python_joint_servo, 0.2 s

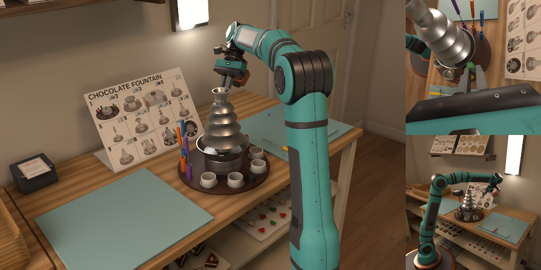R joints 42 12 85 25 108 48, 591 -354 225, -4 57 -82, 100 4 -1, 12. Camera -136 676 729, 56 -69 -47, -79 -61 -5
arm.servo_j([0.731, 0.212, 1.477, 0.439, 1.883, 0.844])
arm.gripper.move(0.012)

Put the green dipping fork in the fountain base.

arm.servo_j([0.728, 0.216, 1.502, 0.503, 1.859, 0.881])
arm.gripper.move(0.006)
